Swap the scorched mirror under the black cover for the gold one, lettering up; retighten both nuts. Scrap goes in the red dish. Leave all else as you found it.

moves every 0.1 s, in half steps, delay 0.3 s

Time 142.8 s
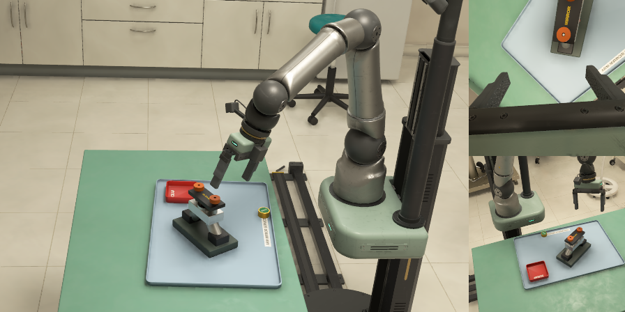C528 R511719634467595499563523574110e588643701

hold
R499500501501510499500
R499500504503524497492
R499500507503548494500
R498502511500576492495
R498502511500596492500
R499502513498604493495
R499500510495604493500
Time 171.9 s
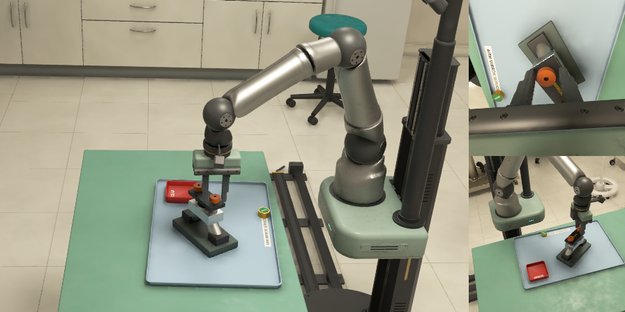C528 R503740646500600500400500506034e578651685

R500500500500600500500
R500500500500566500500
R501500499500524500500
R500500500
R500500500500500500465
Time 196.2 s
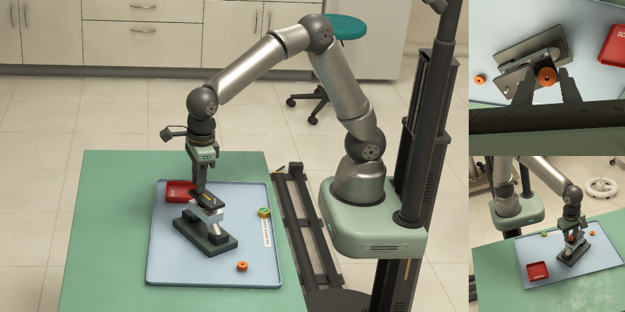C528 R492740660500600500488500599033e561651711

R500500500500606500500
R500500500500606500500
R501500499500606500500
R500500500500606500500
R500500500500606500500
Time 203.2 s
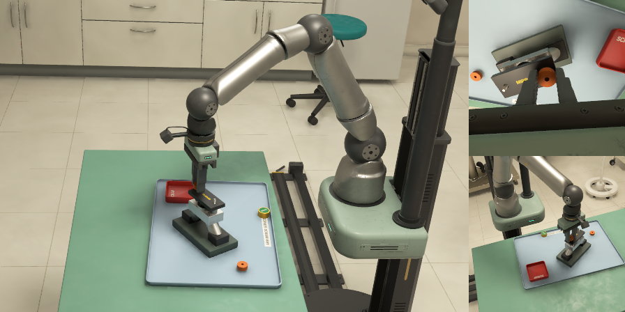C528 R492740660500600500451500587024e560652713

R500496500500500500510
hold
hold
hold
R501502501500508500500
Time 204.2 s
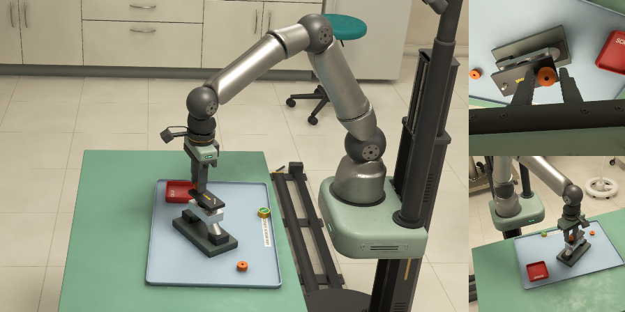C528 R492740660500600500478500598034e561651711

R500500500500606500500
R500500500500606500500
R500500500500606500500
R500500500500606500500
R500500500500606500500
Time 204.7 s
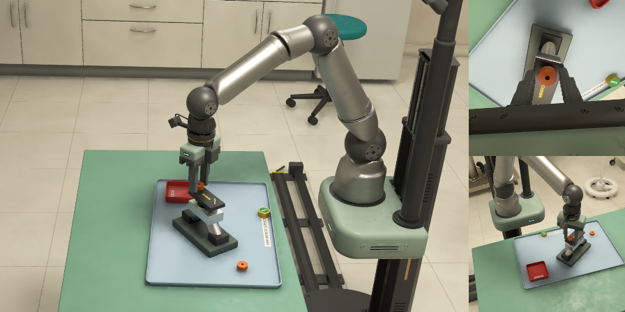C528 R492740660500600500571500571034e563651707

R500500500500606500500
R500500500500606500500
R500500500500606500500
R500500500500606500500e512500478
R500500500500606500500
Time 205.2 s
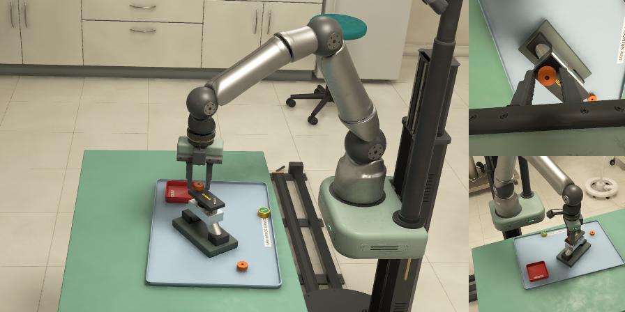C528 R492740660500600500597500478034e566650703

R500500500500606500500
R500500500500606500500
R500502500500606500500
R500502500500606500500
R500500500500606500500
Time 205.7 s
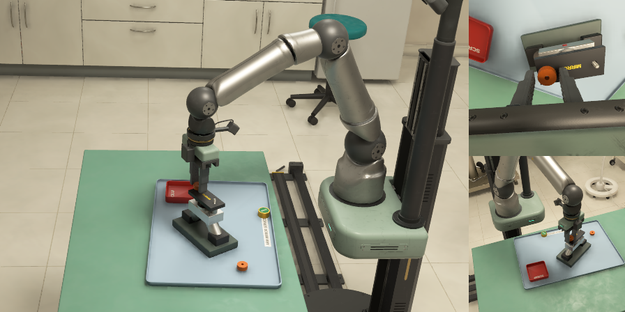C528 R492740660500600500533500406034e568650698

R500500500500606500500
R500500500500606500500
R500500500500606500500
R500500500500604500500
R500500500500606500500
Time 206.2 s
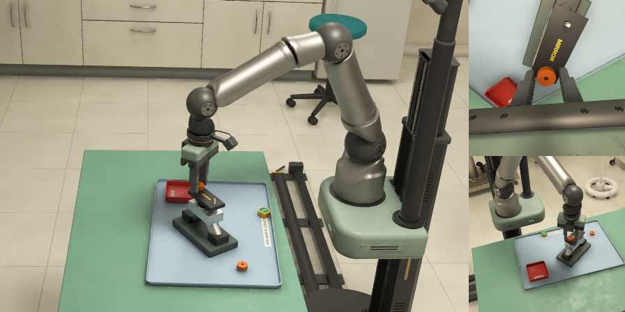C528 R492740660500600500437500422034e570651694

R500500500500606500500
R500500500500606500500
R500500500500606500500e513504474
R500500500500606500500
R500502500500606500500
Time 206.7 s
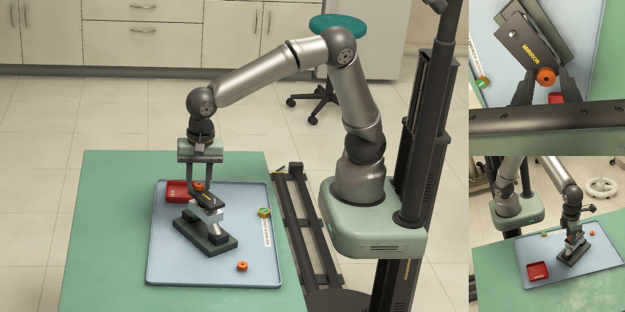C528 R492740660500600500401500511034e572652689

R500502500500606500500
R501500499501598501500
R500500500501562501500
R500500500500522500500
hold
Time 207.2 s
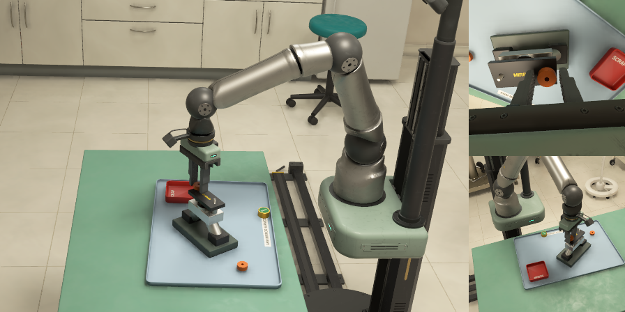C528 R492740660500600500454500589034e575654682

R500500500500500500465
hold
hold
R500500500500498500500
R500500500500492500500
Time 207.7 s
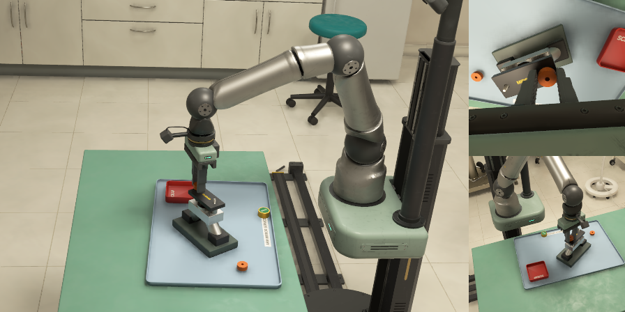C528 R492740660500600500464500593025e576654682

R500500500500454500500
R500500500500414500500
R500500500500398500500
R500500500500396500500
R500498500500394500500
